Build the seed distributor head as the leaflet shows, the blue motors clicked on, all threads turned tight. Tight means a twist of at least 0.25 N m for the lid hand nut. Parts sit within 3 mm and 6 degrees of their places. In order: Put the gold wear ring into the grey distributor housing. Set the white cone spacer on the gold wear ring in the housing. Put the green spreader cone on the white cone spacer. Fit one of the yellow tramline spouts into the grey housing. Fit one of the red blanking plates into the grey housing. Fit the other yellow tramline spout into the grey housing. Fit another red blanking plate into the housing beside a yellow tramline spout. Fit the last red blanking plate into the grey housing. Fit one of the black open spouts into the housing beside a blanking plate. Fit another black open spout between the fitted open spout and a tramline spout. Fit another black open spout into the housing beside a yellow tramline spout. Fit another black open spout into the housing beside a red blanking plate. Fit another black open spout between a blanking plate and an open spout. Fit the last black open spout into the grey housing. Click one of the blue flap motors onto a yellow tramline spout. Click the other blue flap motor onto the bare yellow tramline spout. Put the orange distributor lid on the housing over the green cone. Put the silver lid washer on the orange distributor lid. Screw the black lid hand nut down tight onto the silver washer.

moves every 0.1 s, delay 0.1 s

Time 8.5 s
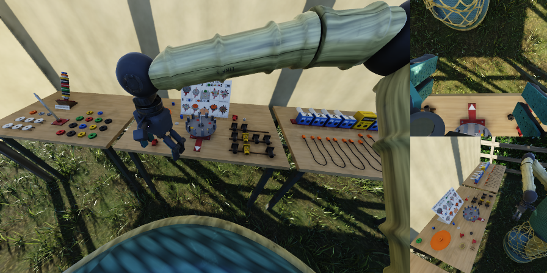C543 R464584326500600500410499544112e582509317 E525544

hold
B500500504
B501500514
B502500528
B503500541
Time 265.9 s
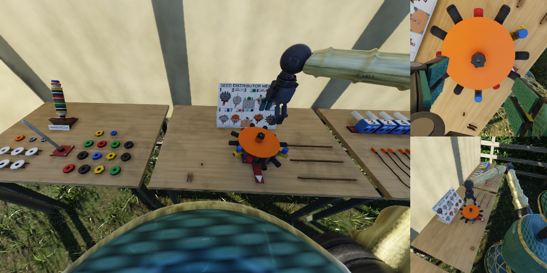C548 R572598372500600500518500402090e663533293 E496548

done
